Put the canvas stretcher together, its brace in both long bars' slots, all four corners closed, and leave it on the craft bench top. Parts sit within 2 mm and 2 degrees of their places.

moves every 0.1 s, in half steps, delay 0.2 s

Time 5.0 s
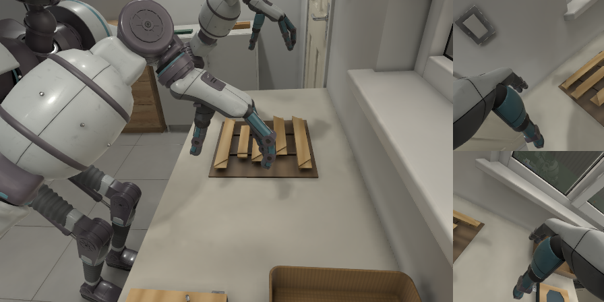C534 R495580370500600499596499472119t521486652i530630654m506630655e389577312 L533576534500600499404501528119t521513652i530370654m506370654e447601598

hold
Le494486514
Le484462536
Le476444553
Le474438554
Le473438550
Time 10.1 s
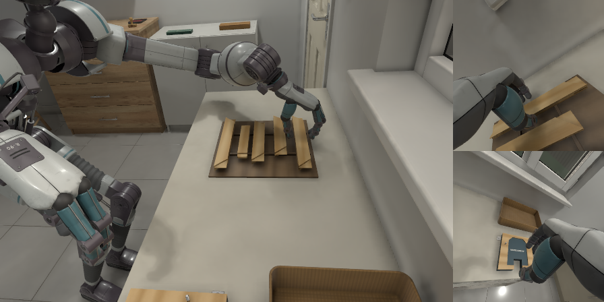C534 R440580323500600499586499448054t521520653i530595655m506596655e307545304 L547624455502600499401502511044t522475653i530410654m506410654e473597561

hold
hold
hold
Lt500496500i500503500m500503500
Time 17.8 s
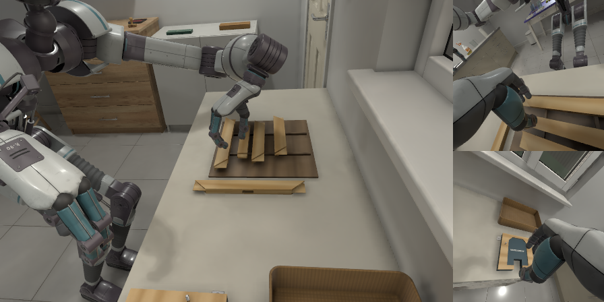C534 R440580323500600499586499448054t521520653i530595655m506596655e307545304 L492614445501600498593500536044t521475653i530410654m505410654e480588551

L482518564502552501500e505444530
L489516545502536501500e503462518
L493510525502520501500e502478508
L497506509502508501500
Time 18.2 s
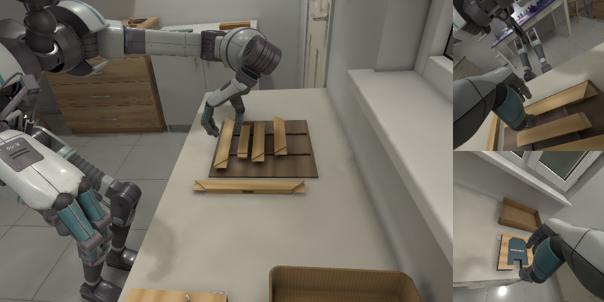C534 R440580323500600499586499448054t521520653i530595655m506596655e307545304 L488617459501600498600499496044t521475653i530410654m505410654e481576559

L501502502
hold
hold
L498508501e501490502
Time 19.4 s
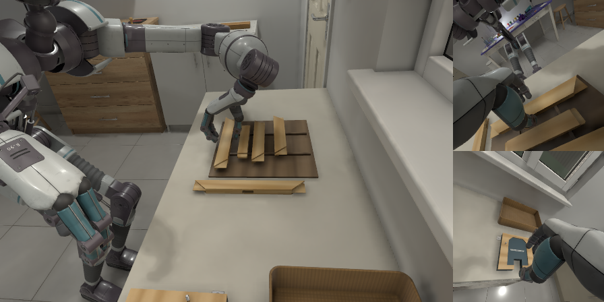C534 R440580323500600499586499448054t521520653i530595655m506596655e307545304 L487625461500600500599500490044t521475653i530410654m505410654e481574559

hold
hold
L500500500
Lt500497500i500501500m500501500
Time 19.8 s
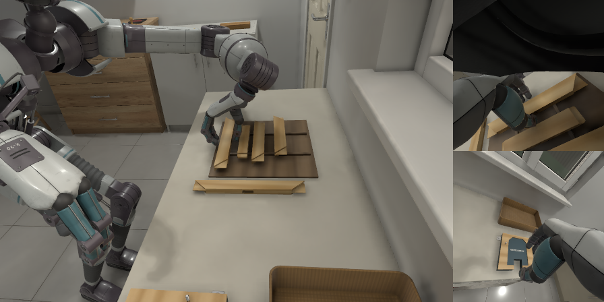C534 R440580323500600499586499448054t521520653i530595655m506596655e307545304 L487627462500600500599500490044t521474653i530410654m505410654e481575559

Lt500494500i500504500m500505500
Li500504500
Lt500495500i500504500m500505500
Lt500501500i500504500m500505500
Li500504500m501500500
Li500505500
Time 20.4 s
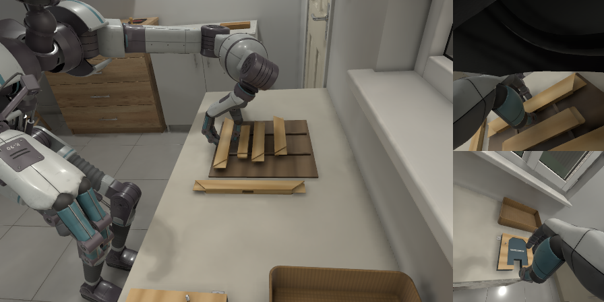C534 R440580323500600499586499448054t521520653i530595655m506596655e307545304 L487627462500600500599500490034t522469654i530414654m505415654e481575559

Lt500498500i500499500m500501500
Lt500491498i500503499m500504499
Lt501484497i500507498m500506499
L500498500t502481495i500511497m500506498
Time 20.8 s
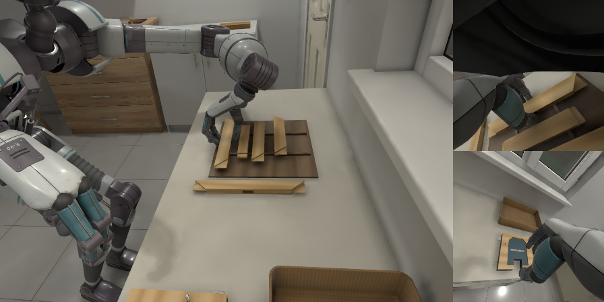C534 R440580323500600499586499448054t521520653i530595655m506596655e307545304 L487627462500600500599500490034t521471654i530416655m506416654e481575559

L500490500t501483496
L501476498t501483496i499512497m500507498
L502456485500496500500
L503442468500488500500e511470482
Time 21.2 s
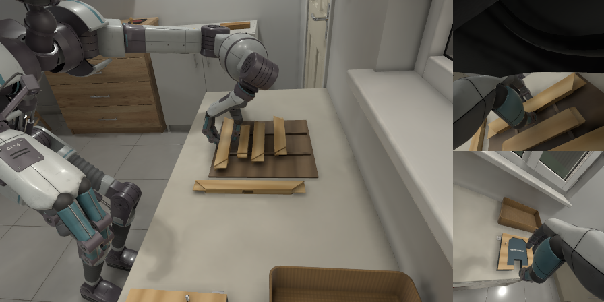C534 R440580323500600499586499448054t521520653i530595655m506596655e307545304 L487625462500600500599500490031t522468653i530417654m506417654e481574559

L506448438500476500500e517474459
L508464410500466500500e519484444
L510484386500456500500e518498434
L510494376499450498500e517502430
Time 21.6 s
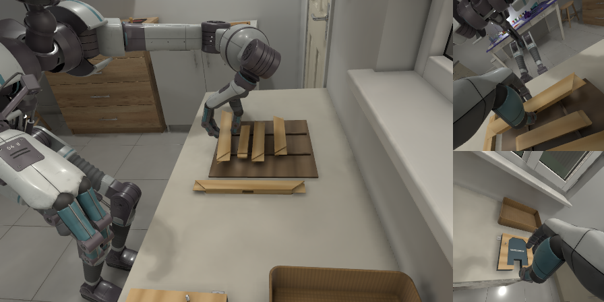C534 R440580323500600499586499448054t521521653i530595655m506596655e307545304 L488615453500600500600500501031t522468653i529417654m506417654e484570552

L511500371499448498500e514504429
L511500371498448499500e513502425
L513500371498450499500e510500428
L511502371498450499500e507500427
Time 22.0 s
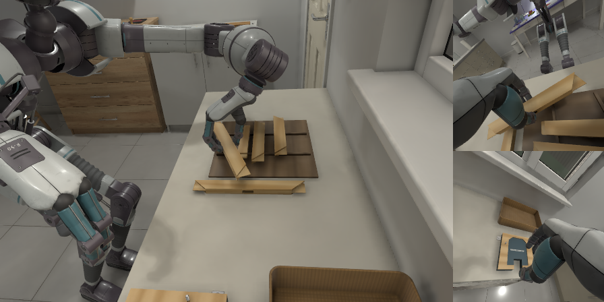C534 R440580323500600499586499448054t521521653i530595655m506596655e307545304 L490614428500600501594500535031t522468653i529417654m506417654e487569536

L511502369498448499500e505496427
L513500369497448497500e502494430
L513498371497448497500e501490429
L513498371497448497500e498488425
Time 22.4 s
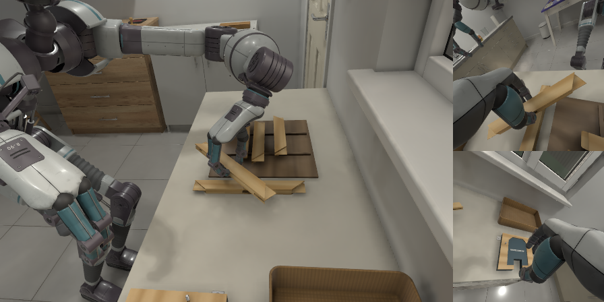C534 R440580323500600499586499448054t521521653i530595655m506596655e307545304 L492614401499600502575499566031t522468653i529417654m506417654e488568520

L511500371497448497500e496484424
L511500369497448497500e492480419
L511500371497450497500e489480414
L512502375497452497500e484478413
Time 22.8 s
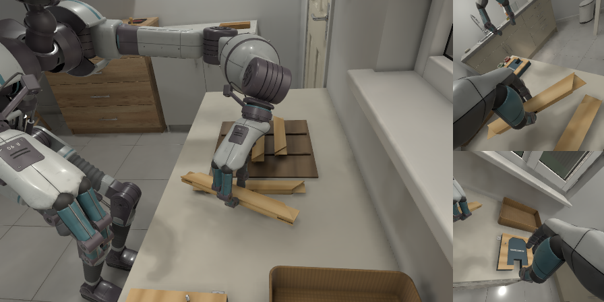C534 R440580323500600499586499448054t521521653i530595655m506596655e307545304 L494614375499600502547499588031t522468653i529417654m506417654e487565503

L510510395497458497500e484482426
L507518420497466497500e486490439
L504534453497480497500e490508466
L504542478497490497500e494518487
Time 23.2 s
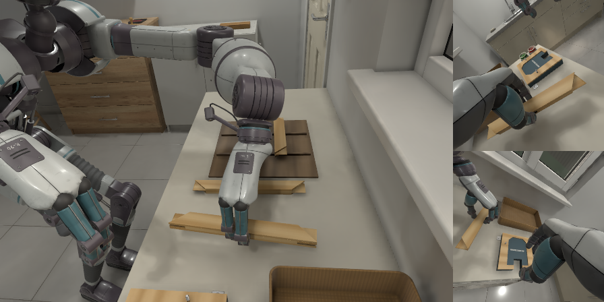C534 R440581323500600499586499448054t521521653i530595655m506596655e307545304 L496615351499600501517499598031t522468653i529417654m506417654e484561486

L503540495e498520499
L502526499e499514502
L500512500e501506502
hold
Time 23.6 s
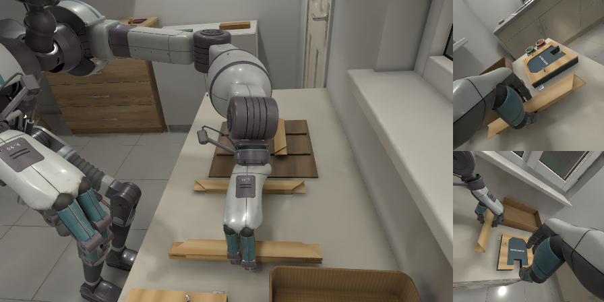C534 R440580323500600499586499448054t521521653i530595655m506596655e307544304 L496622347500600500510500599031t522468653i529417654m506417654e483564484

hold
hold
L498502501498502501500
L494506500498502499500
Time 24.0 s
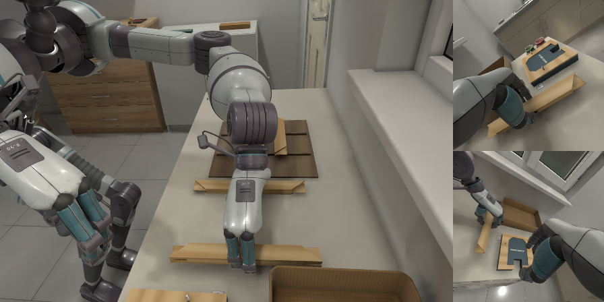C534 R440580323500600499586499448054t521521653i530595655m506596655e307545304 L496623347500600500510500599031t522468653i529417654m506417654e483565484

L494516500498502499500
L496522499
L498526501498502501500
L500524500
